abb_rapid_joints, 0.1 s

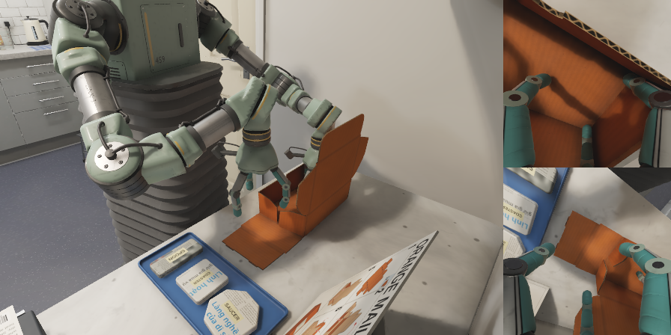R joints 50 30 -56 108 114 -140 43, 454 -152 122, 0 0 -100, 28 96 0, 107, tips 0 -62 147, 53 30 147, -53 31 146. L joints 50 16 -61 77 87 -115 41, 528 98 20, 0 0 -100, -70 72 0, 118, tips 0 67 146, 58 -34 147, -58 -34 147. Torso joints 396. Base. Camera 727 -672 538, -42 76 -49, 88 48 -1
T_ROB_R: MoveAbsJ [50.2,30.0,-56.1,108.4,113.8,-140.4,42.9], vmax, fine, tool0;
T_ROB_R: g_MoveTo 107.0;
T_ROB_R: Set_thumb [0.0,-61.5,146.9];
T_ROB_R: Set_index [53.3,30.5,146.7];
T_ROB_R: Set_middle [-53.5,30.7,146.4];
T_ROB_L: MoveAbsJ [49.6,16.2,-60.7,76.9,86.6,-114.7,41.2], vmax, fine, tool0;
T_ROB_L: g_MoveTo 117.8;
T_ROB_L: Set_thumb [0.0,66.9,146.5];
T_ROB_L: Set_index [57.9,-33.9,146.9];
T_ROB_L: Set_middle [-57.7,-33.5,146.8];
Set_torso [396.2];
Set_base [0.0,0.0,0.0];

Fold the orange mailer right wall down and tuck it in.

T_ROB_R: g_MoveTo 107.1;
T_ROB_R: Set_thumb [0.0,-61.1,146.7];
T_ROB_R: Set_index [53.0,31.3,146.5];
T_ROB_R: Set_middle [-53.7,31.0,146.4];
T_ROB_L: MoveAbsJ [49.4,16.2,-60.4,75.8,85.7,-113.6,39.6], vmax, fine, tool0;
T_ROB_L: g_MoveTo 118.6;
T_ROB_L: Set_thumb [0.0,66.8,146.6];
T_ROB_L: Set_index [57.7,-33.9,147.0];
T_ROB_L: Set_middle [-58.8,-34.3,146.4];
Set_base [0.0,-0.1,0.0];
